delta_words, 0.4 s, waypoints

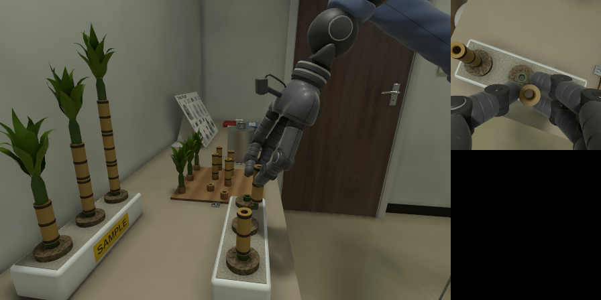R 68 168 406, -41 91 -6, -15 -1 99, 11, tips 0 -17 176, 15 14 177, -15 19 178. Base. Camera 344, 0 29 96, 100 -1 0

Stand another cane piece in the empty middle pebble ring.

R right 2 near 5 tipaway 0 close 11t500508497i500496499m500491497 B500500500
